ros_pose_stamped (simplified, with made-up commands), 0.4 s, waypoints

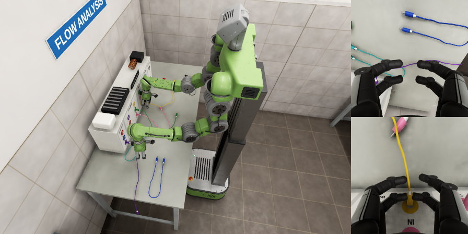R 594 -177 53, 10 0 -99, -1 100 0, 23, tips 19 -12 135, 18 28 145, -18 11 130, -18 -11 130. L 480 315 139, 0 0 -100, -24 97 0, 26, tips 18 21 130, 18 -21 131, -18 -21 131, -18 21 130. Base. Camera 163 896 1284, 11 -62 -78, -98 -17 0
right_pose: {position: {x: 0.5936, y: -0.1769, z: 0.0528}, orientation: {x: -0.003, y: 0.999, z: 0.002, w: 0.052}}
right_gripper: {position: 0.0234}
right_thumb: {thumb_x: 0.0186, thumb_y: -0.0117, thumb_z: 0.1350}
right_index: {index_x: 0.0184, index_y: 0.0277, index_z: 0.1454}
right_middle: {middle_x: -0.0184, middle_y: 0.0110, middle_z: 0.1301}
right_ring: {ring_x: -0.0184, ring_y: -0.0106, ring_z: 0.1301}
left_pose: {position: {x: 0.4805, y: 0.3150, z: 0.1390}, orientation: {x: -0.122, y: 0.993, z: -0.001, w: 0.000}}
left_gripper: {position: 0.0258}
left_thumb: {thumb_x: 0.0183, thumb_y: 0.0210, thumb_z: 0.1304}
left_index: {index_x: 0.0184, index_y: -0.0208, index_z: 0.1307}
left_middle: {middle_x: -0.0184, middle_y: -0.0208, middle_z: 0.1305}
left_ring: {ring_x: -0.0184, ring_y: 0.0209, ring_z: 0.1305}
base: {forward: 0.0000, left: 0.0000, turn_left: 0.000}

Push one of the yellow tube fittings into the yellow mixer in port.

right_pose: {position: {x: 0.6125, y: -0.1772, z: 0.0581}, orientation: {x: -0.003, y: 0.998, z: 0.000, w: 0.070}}
right_gripper: {position: 0.0239}
right_index: {index_x: 0.0184, index_y: 0.0273, index_z: 0.1449}
right_middle: {middle_x: -0.0184, middle_y: -0.0270, middle_z: 0.0935}
right_ring: {ring_x: -0.0184, ring_y: 0.0271, ring_z: 0.0936}
left_pose: {position: {x: 0.4800, y: 0.3151, z: 0.1393}, orientation: {x: -0.122, y: 0.993, z: 0.000, w: -0.001}}
left_gripper: {position: 0.0256}
left_thumb: {thumb_x: 0.0183, thumb_y: 0.0206, thumb_z: 0.1297}
left_index: {index_x: 0.0184, index_y: -0.0206, index_z: 0.1308}
left_middle: {middle_x: -0.0184, middle_y: -0.0210, middle_z: 0.1307}
left_ring: {ring_x: -0.0184, ring_y: 0.0209, ring_z: 0.1307}
base: {forward: -0.0002, left: 0.0000, turn_left: 0.000}
